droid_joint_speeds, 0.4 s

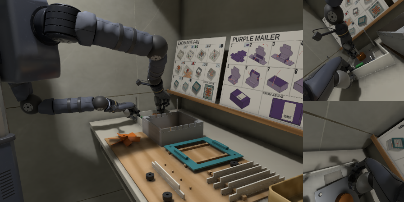R joints 75 32 -108 68 57 -36 51, 660 -204 841, -5 -2 -100, 99 14 -6, 17, tips 13 29 124, 23 61 125, 6 61 125, -10 43 56, -22 42 51. L joints 12 -6 -49 79 -42 -36 54, 522 -137 823, 47 -19 -86, -81 29 -50, 0, tips 13 -51 119, 16 -61 124, 7 -45 63, -10 -43 56, -22 -42 51. Torso joints 771. Base. Camera -427 -875 1189, 81 54 -22, 55 -83 -3

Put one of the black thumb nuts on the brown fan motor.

[-0.20, -0.31, 0.39, -0.16, -0.57, -1.22, 1.72, 0.98, 0.000, 0.000, 0.000, 0.000, 0.000, 0.000, 0.000, 0.000, 0.000, 0.000, 0.000, 0.000, 0.000, 0.000, 0.000, 0.00, 0.00, 0.00, 0.00, 0.00, 0.00, 0.00, 1.00, 0.000, 0.000, 0.000, 0.000, 0.000, 0.000, 0.000, 0.000, 0.000, 0.000, 0.000, 0.000, 0.000, 0.000, 0.000, 0.000, 0.000, 0.000, 0.000]
